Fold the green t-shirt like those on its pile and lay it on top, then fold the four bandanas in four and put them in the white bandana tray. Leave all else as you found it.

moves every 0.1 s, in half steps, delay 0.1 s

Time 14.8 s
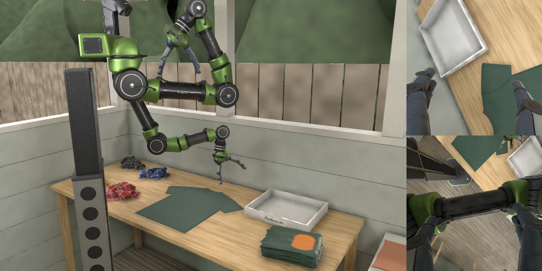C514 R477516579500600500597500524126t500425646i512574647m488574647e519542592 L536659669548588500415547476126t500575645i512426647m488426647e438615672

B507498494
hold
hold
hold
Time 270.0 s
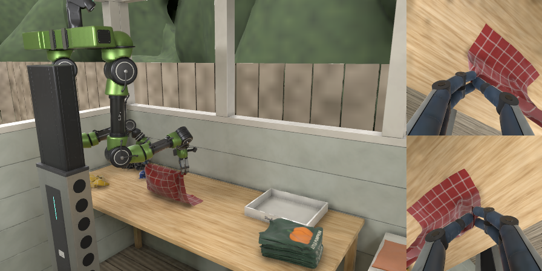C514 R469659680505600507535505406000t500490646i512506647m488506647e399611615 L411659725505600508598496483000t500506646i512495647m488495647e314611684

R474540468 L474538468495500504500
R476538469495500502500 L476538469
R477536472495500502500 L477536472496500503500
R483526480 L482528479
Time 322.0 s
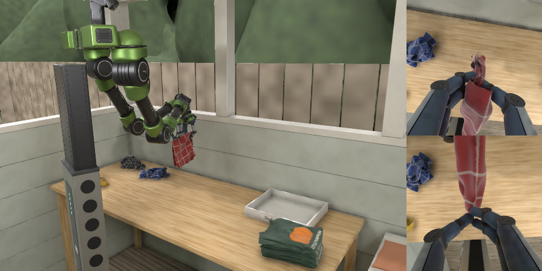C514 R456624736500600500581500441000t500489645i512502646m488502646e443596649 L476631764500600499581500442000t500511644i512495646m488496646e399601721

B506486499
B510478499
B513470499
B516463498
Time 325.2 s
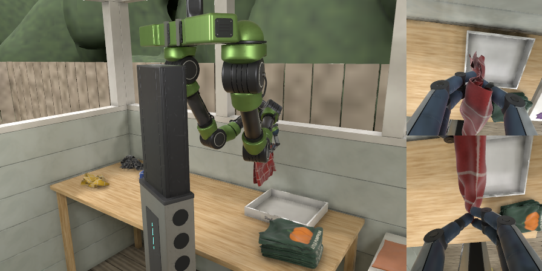C514 R567624658500600499579500438000t500489645i512502646m488502646e551596572 L588631685500600499579500439000t500511644i512495646m488496646e510601645

hold
hold
R499508497e500506500 L499508497e500506500
R499520497e500520500 L499520497e500520500
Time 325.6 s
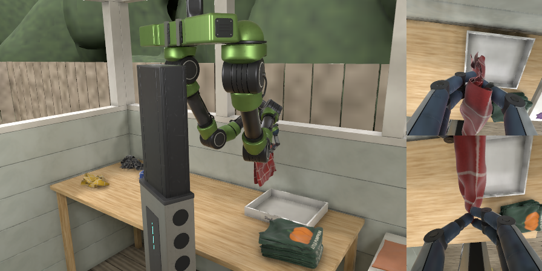C514 R567624658500600499579500438000t500489645i512502646m488502646e551596572 L588631685500600499579499439000t500511644i512495646m488496646e510601645

R499538497e500538500 L499538497e500538500
R499556497e500552500 L498554499e500552500
R498570499e499560497 L498570499e498560499
R498570499e499560497 L498570499e498560499
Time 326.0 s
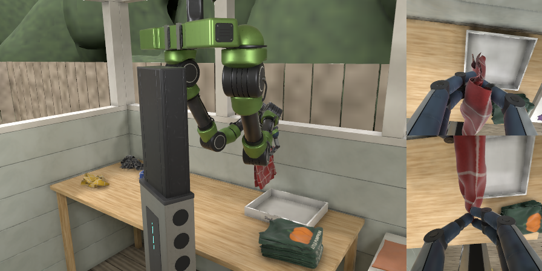C514 R567629658500600500579500438000t500489645i512502646m488502646e551600572 L588635685500600499579500439000t500511644i512495646m488496646e510606645

R499564497e500558500 L499564497e498558499
R499558497e500556500 L499558497e500556500
R499556497e500556500 L499554497e502556501
R499556497e500556500 L499556497e502556501
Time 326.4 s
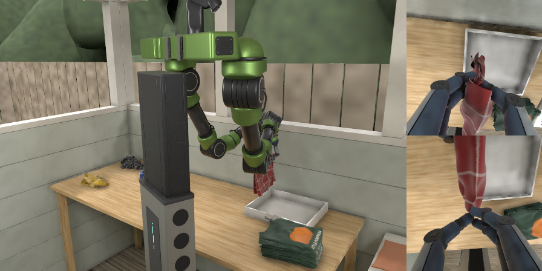C514 R567640658500600499579500438000t500489645i512502646m488502646e551611571 L588647685500600499579500439000t500511644i512495646m488496646e509617645

R498556499e500556500 L498556499e502556501
R498556499e500556500 L498556499e500556500
R498554499e502556501 L498554499e502556501
R499546497e503556504 L499544497e504556502
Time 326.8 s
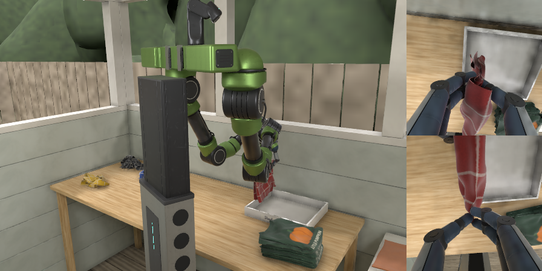C514 R568648658500600500579500438000t500489645i512502646m488502646e551618571 L588654685500600499579500439000t500511644i512495646m488496646e509624645

R499530497e503540504 L499530497e504540502
L499514497
hold
hold
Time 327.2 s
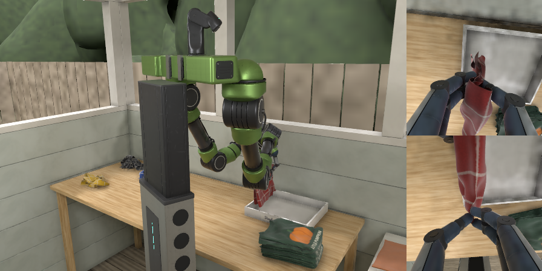C514 R568654658500600499579500439000t500489645i512502646m488502646e551625572 L588660685500600499579499439000t500511644i512495646m488496646e510631645

hold
hold
hold
hold
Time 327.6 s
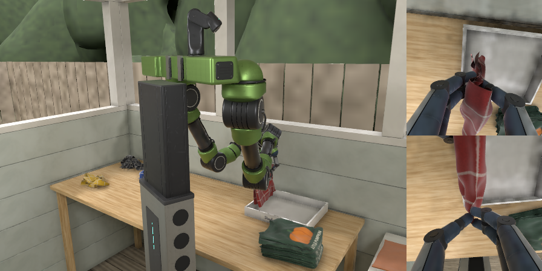C514 R568654658500600499579500438000t500489645i512502646m488502646e551625572 L588660685500600499579499439000t500511644i512495646m488496646e510631645

hold
R503514495502500501500 L503512495502500501500
R507528490504500502500 L508524493504500502500
R514538487503500504500 L513534489
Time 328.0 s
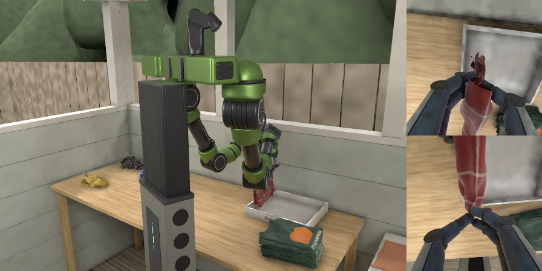C514 R568655658500600500579500438000t500489645i512502646m488502646e551625572 L588661685500600499579500439000t500511644i512495646m488496646e510631645

R517540484504498505500 L517536489504500505500
R520540483504498505500 L519534485504500505500
R522538480506498506500 L520532483504500505500
R528536477506500506500 L522532480504500505500
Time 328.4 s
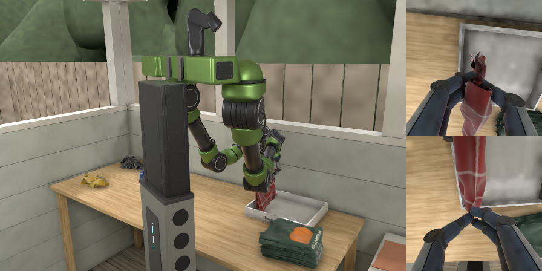C514 R571661656497600502579504439000t500489645i512502646m488502646e552627568 L591667683497600502579503439000t500511644i512495646m488496646e511631643

R531534471506500506500 L527530476504502505500
R537534470506500506500 L530530473506500506500
R537534468505500507500 L533530472506500506500
R540534467 L534530470506500506500
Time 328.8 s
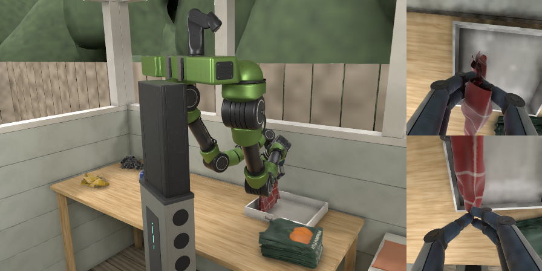C514 R575666652494600505579508439000t500489645i512502646m488502646e553629565 L595671680494600504579507439000t500511644i512495646m488496646e513630642

R541536465503500506500 L534530470506500506500
R541538465505500507500 L537530470504500505500
R541538465505500507500 L537532470506500506500
R539542464506500506500 L537536470506500506500
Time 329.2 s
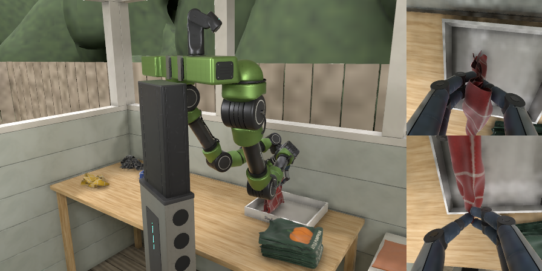C514 R583672647490599508579513440000t500489645i512502646m488502646e556630560 L601676676491599507579512439000t500511644i512495646m488496646e517629641

R538544466506500506500 L537538470506500506500
R537548468506500506500 L534540470505500507500
R537550470505500507500 L531542471505500507500
R537552470503500506500 L529544475
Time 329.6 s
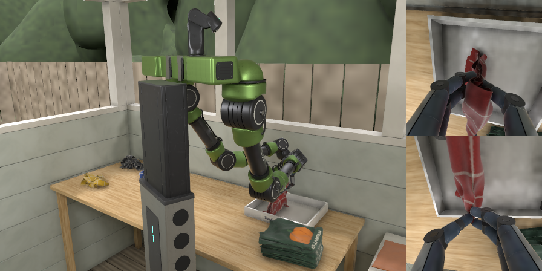C514 R589679642486598511578517440000t500489645i512502646m488502646e558631557 L607682671487599510578517440000t500511644i512495646m488496646e522626640

R534552470503500506500 L529546475504500505500
R534550470504500505500 L528546477506500506500
R533548472506500506500 L529542475506500506500
R533548472506500506500 L527542476506500506500
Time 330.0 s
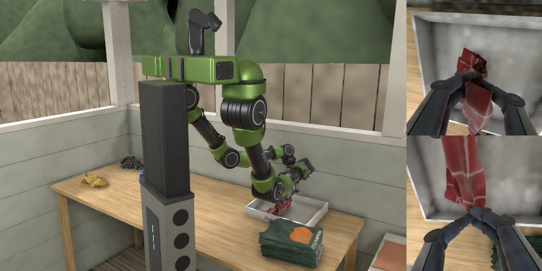C514 R594687638483598513578521441000t500489645i512502646m488502646e561631555 L612689668483598512578521440000t500511644i512495646m488496646e527623639

R532546474506500506500 L527540476504500505500
R529544475504500505500 L524540476504500505500
R528542477504500505500 L525538479504500505500
R527542476504500505500 L523536478504500505500
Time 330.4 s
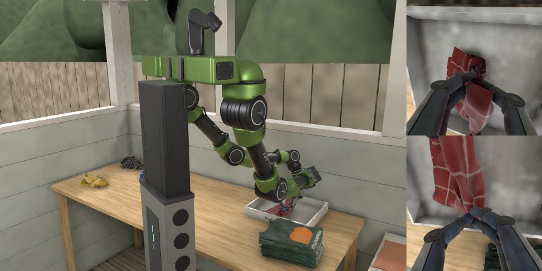C514 R599694634480597516577525441000t500489645i512502646m488502646e564630555 L616696664480597515577525441000t500511644i512495646m488496646e533619638

R527540476504500505500 L524534481504502505500
R526540477503500504500 L524532481504500505500
R525538479503500504500 L524530481504500505500
R524536481503500504500 L522528480504500505500
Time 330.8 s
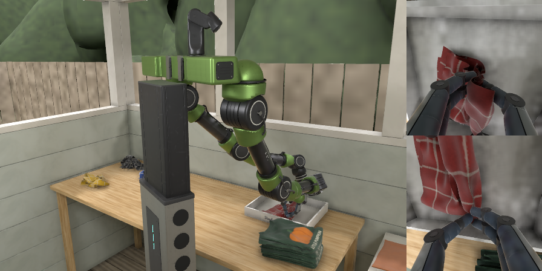C514 R603700631478596517576528442000t500489645i512502646m488502646e568628555 L620701662477596517576528442000t500511644i512495646m488496646e542612638

R522534480503500504500 L516520483
R516524486 L507512488e562422508
hold
hold
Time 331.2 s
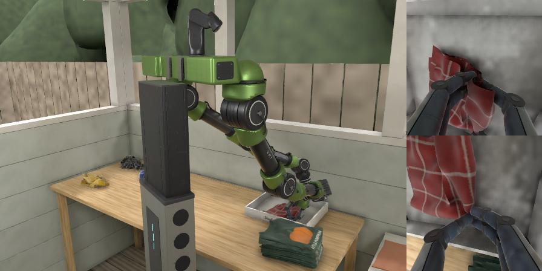C514 R606704629476595519576531442000t500489645i512502646m488502646e572626556 L622704660476595518575530442000t500511644i512495646m488496646e551600639

R499502497
hold
hold
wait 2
Rt500506497i500498498m500496497 L498500499t500495498i500503498m500504498e488520498
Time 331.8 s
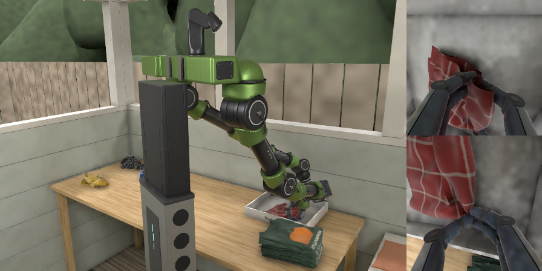C514 R607704628476595519576530442000t500489645i512502646m488502646e572625556 L622704659476595518576530442000t500511644i512495646m488496646e552598640

R498500499499500497500t500498499i500507500m500506500 L499498497499500497500t500504500i500493500m500493500e475540496
R500498500496500495500t500489500i500518500m500517500 L499500497496500495500t500513501i500482501m500482500e467548494
R500498500495500493500t500486501i500519501m500518500 L499498497495500493500t500517501i500480501m500479500e468544497
R501498498495500493500i500516501m500517500 L499498497495500493500
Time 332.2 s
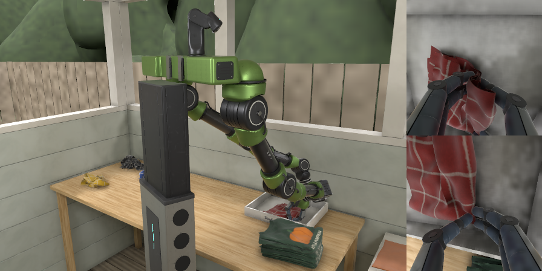C514 R607704628477596518576530442004t500487644i512508646m488507646e571626556 L622704659477596518576529442008t500515645i512489646m488490646e549603639

R499498497495500493500 L502498496495500493500i500492500m500491500
R499500497493500492500 L502498496493500492500
R499498497493500492500 L502500496493500492500
R501498498492500489500 L502500496492500489500
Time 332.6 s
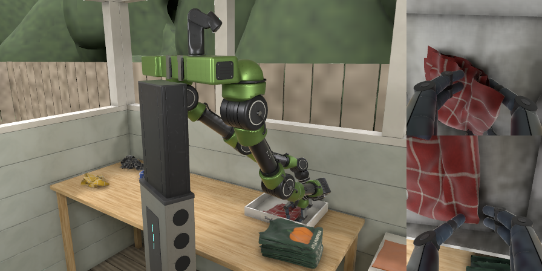C514 R607704628481597515577524441031t500476645i512524647m488524646e569627556 L623703659481597514577524441037t500528645i512474647m488474646e545608639

R500498500494500490500 L502500496494500490500
R501498498494500490500 L499500497493500492500
R499500497495500493500 L502500496495500493500
R501500498495500493500 L501500498495500493500
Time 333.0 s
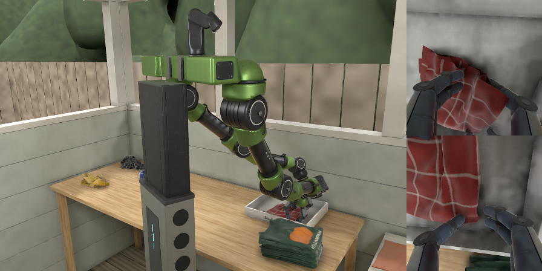C514 R607704628486598512578519440031t500475645i512524647m488524646e568628555 L623703658486598511578518440037t500528645i512474647m488474646e542611639

R498500499496500495500 L502500496495500493500
hold
R498500499
R498500499498500499500
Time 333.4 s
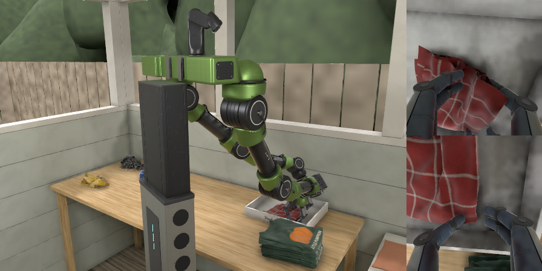C514 R608703628488599509578515440031t500475645i512524647m488524646e567628555 L624703658489599509578514440037t500528645i512474647m488474646e540612639

hold
hold
hold
hold
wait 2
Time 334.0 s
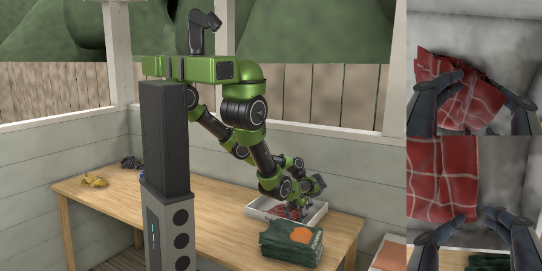C514 R608703628489599508579514440031t500475645i512524647m488524646e567628556 L624703658489599508579513440037t500528645i512474647m488474646e540613639

R499500497
hold
hold
R498500499
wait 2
R505496496497500496500 L506496494497500496500
R510492490494500490500 L513490489495500493500
R514486487491500486500 L517482484490500488500
R515482485490500485500 L521476482490500485500
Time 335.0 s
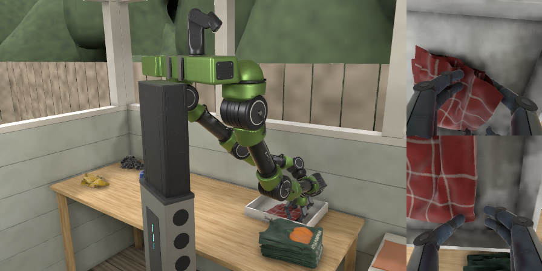C514 R609702627492600506579510439031t500475645i512524647m488524646e566628555 L626702657492600506579510439037t500528645i512474647m488474646e540613639

R512474490488500485500 L518466483488500485500
R508464493488500485500 L520458483488500485500
R502448496488500485500 L520444483490500485500
R496432500490500485500 L517434484490500485500
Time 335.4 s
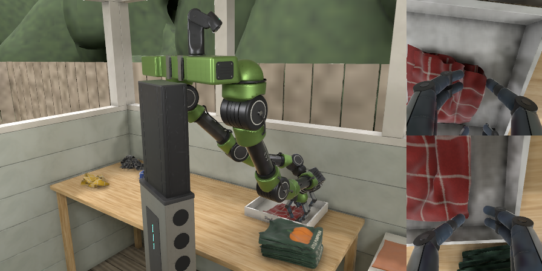C514 R611698625499600501579501439031t500475645i512524647m488524646e565629555 L629697654499600500579501439037t500528645i512474647m488474646e537615639

R492424502 L511426488
R487422507 L503426495
R482428513500500500500 L491430504
R474434520501500503500 L482436513501500503500
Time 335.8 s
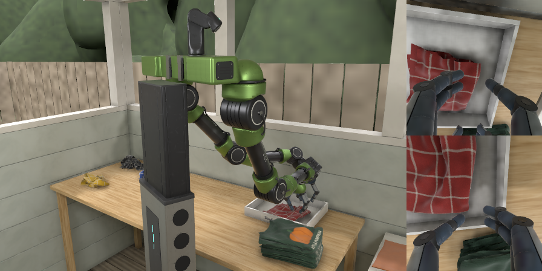C514 R610687626505600497579495439031t500475645i512524647m488524646e562630554 L631686653505600497579494439037t500528645i512474647m488474646e534619638

R465440524502500505500 L468444522503500504500
R459446530502500505500 L463448528504500505500
R455452533503500504500 L455456533504500505500
R455458533503500504500 L452462536502500505500
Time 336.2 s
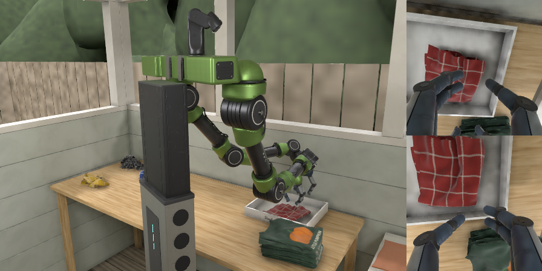C514 R605678630502600498579497439031t500475645i512524647m488524646e561630555 L627677656503600498579496439037t500528645i512474647m488474646e530621638

R454466532503500504500 L449468536502500505500
R456472531503500504500 L450474535
R468482522503500504500 L464482526503500504500
R482488513 L478490516
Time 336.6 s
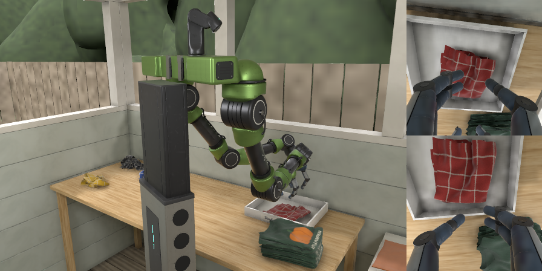C514 R598672635501600499579499439031t500475645i512524647m488524646e559630557 L619672662501600499579499439037t500528645i512474647m488474646e526624639

hold
hold
hold
hold
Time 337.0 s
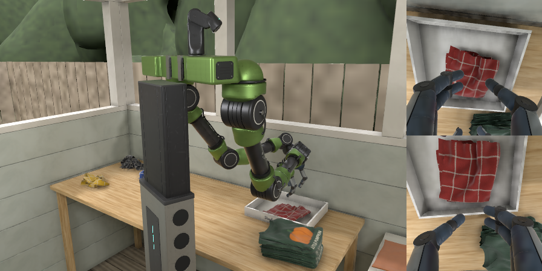C514 R597671636500600500579500439031t500475645i512524647m488524646e559630558 L618671663500600500579500439037t500528645i512474647m488474646e525625639

B499502501
B496509503
B491519506
B486530510
R491500504 B482539514
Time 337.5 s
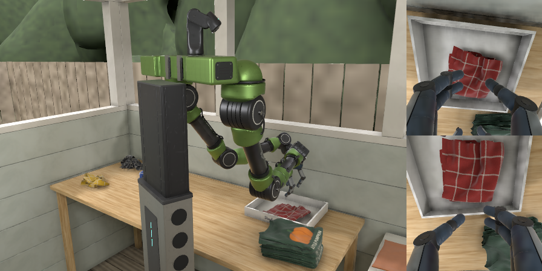C514 R592671640499600500580501440031t500475645i512524647m488524646e553630563 L613672667500600500580500440037t500528645i512474647m488474646e517625644

B479548517
B475554519
B473559521
B471561522
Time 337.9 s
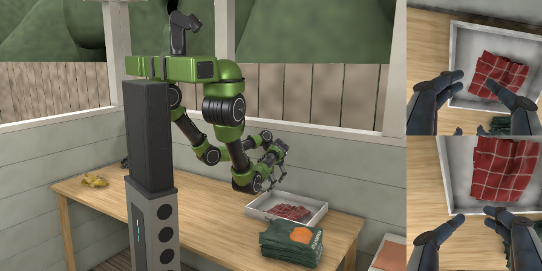C514 R572671656500600500583500444031t500475645i512524647m488524646e539630576 L592672684500600500582500443037t500528645i512474647m488474646e500625655

B471563522
B470562522
B471561522
B473557521
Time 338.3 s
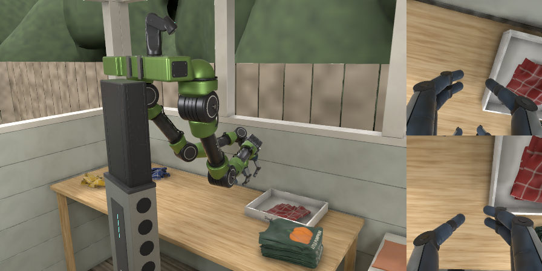C514 R542671677500600500586500449031t500475645i512524647m488524646e514630595 L560671706500600500586500449037t500528645i512474647m488474646e470625672

B476551518
B480544515
B484535513
B489526510
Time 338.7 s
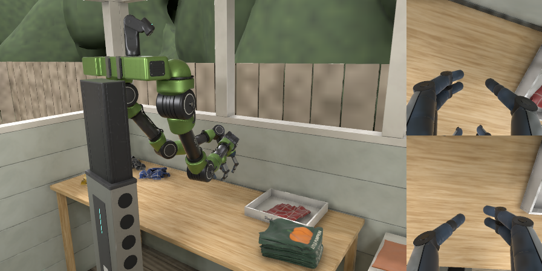C514 R516671694500600500589500454031t500475645i512524647m488524646e492630610 L532672724500600500589499453037t500528645i512474647m488474646e445625684

B493516506
B497508502
B499507502
B499515505
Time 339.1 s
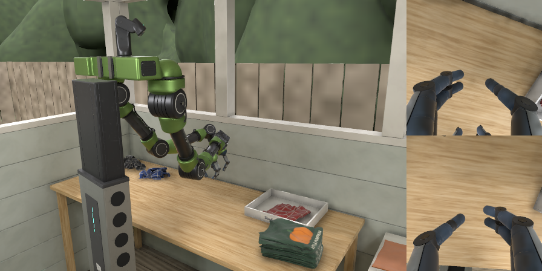C514 R506671699500600500589500455031t500475645i512524647m488524646e484630615 L521671730500600500589500455037t500528645i512474647m488474646e435625688

B497527509
B496538512
B495547515
B494554518
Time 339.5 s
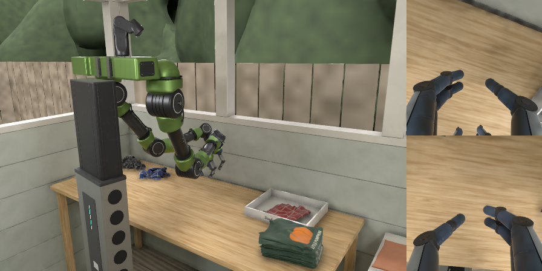C514 R498671707499600500590501457031t500475645i512524647m488524646e477630623 L513671738500600500590500457037t500528645i512474647m488474646e426625695

B493559520
B493563521
B492565521
B492566522
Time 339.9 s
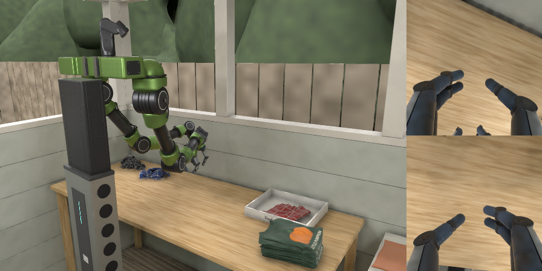C514 R474671728500600500593500462031t500475645i512524647m488524646e458630643 L487671759500600500593500462037t500528645i512474647m488474646e403625712

B492565522
B493562521
B494557519
B495551517
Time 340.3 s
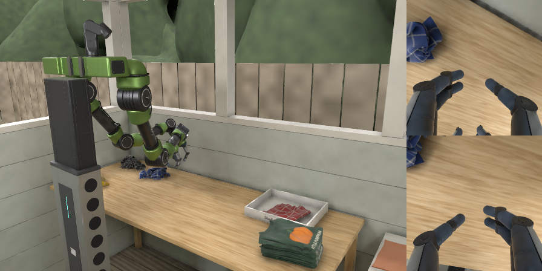C514 R442671752500600500595500469031t500475645i512524647m488524646e430630668 L452671784500600500595500469037t500528645i512474647m488474646e370625732

B495543514
B496534511
B498523508
B499513504
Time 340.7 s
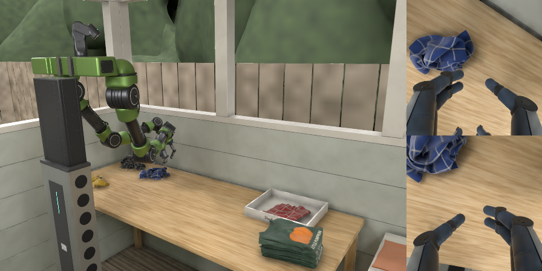C514 R425671763500600500596500472031t500475645i512524647m488524646e419630677 L434672796500600500596499472037t500528645i512474647m488474646e357625740

hold
hold
hold
hold
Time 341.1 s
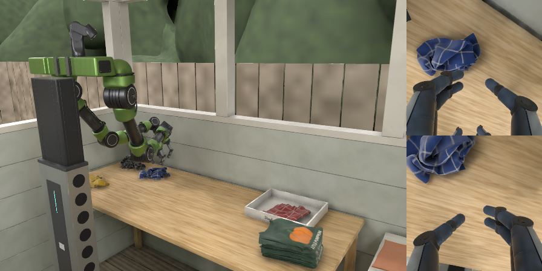C514 R422671765500600500596500473031t500475645i512524647m488524646e416630679 L431671798500600500596500473037t500528645i512474647m488474646e354625741

hold
R501500498500508500500t500499500 L482498509500498500500t500496500i500504500m500504500
R504500497500518500500 L469494515500496500500i500505500
R508502498500526500500 L454492523500492500500t500495500m500504500
